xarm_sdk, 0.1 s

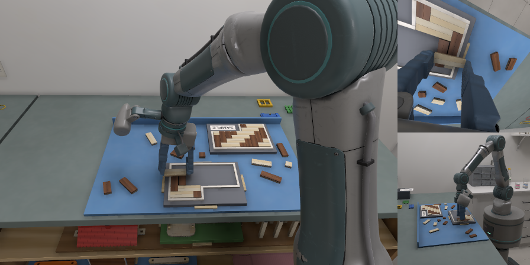R 490 155 59, 4 17 -98, 21 96 18, 59. Base. Camera -37 245 597, 75 -26 -61, -30 -95 4
arm.set_servo_cartesian([489.6, 155.0, 59.2, 169.8, 0.1, 167.9])
arm.set_gripper_position(561)
base.move(0.0, 0.0, 0.0)

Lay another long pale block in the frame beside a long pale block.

arm.set_servo_cartesian([466.6, 118.6, 56.7, 170.2, 0.1, 166.1])
arm.set_gripper_position(544)
base.move(0.0, -0.2, 0.0)
